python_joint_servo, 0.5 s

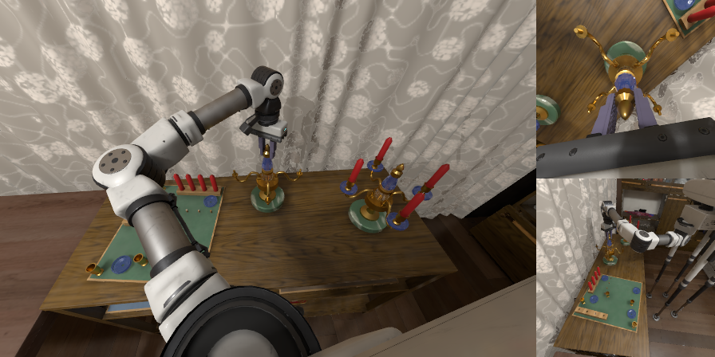R joints -30 97 78 96 82 100 158, 731 -170 1030, 0 0 -100, 72 70 0, 25. Torso joints 653. Base. Camera 247 -23 1444, 66 -20 -73, -29 -96 0
arm.servo_j([-0.516, 1.688, 1.368, 1.681, 1.430, 1.753, 2.751])
arm.gripper.move(0.025)
torso.move(0.653)
base.move(0.000, 0.000, 0.000)

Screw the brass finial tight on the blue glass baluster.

arm.servo_j([-0.529, 1.736, 1.410, 1.689, 1.386, 1.701, 1.779])
arm.gripper.move(0.040)
